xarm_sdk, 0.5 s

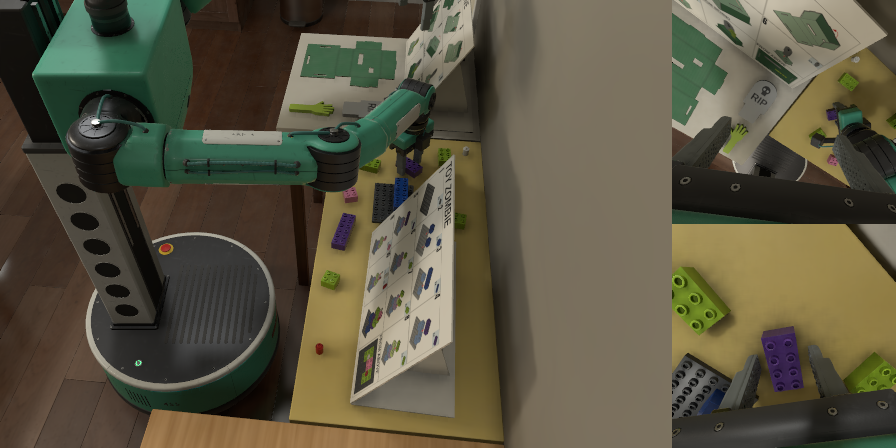R 665 77 18, 2 -1 -100, 72 70 1, 52. L 664 272 325, -1 0 -100, 35 -94 0, 110. Camera 486 -1036 1061, 0 66 -75, 100 0 0
right.set_servo_cartesian([664.9, 77.4, 17.7, 179.7, 1.1, 134.3])
right.set_gripper_position(399)
left.set_servo_cartesian([664.4, 272.0, 324.7, 179.9, 0.4, 20.5])
left.set_gripper_position(850)

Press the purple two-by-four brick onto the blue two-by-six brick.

right.set_servo_cartesian([665.1, 77.1, 17.9, 179.5, 0.7, 134.3])
right.set_gripper_position(3)
left.set_servo_cartesian([664.7, 271.9, 324.6, 179.8, 0.4, 20.5])
